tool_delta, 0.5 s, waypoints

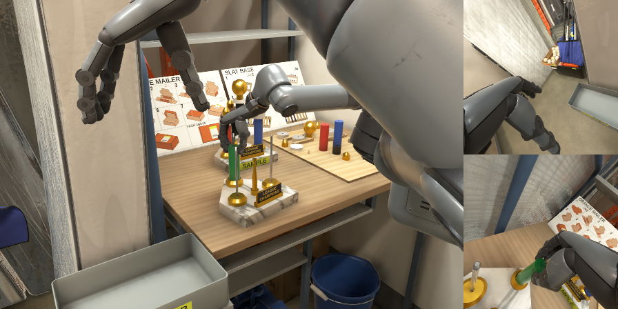R -5 365 941, -4 100 0, -81 -3 58, 23, tips 16 26 124, 25 66 125, 6 64 124, -14 42 57. L -98 101 412, 1 100 1, 100 -1 6, 96, tips 17 13 122, 29 -106 123, 6 -107 125, -18 -107 121. Base. Camera 509, -1 38 93, 100 3 0

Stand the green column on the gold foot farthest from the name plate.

R499500500500500500509t500495500i501506500m500506500r500499501 L500500500
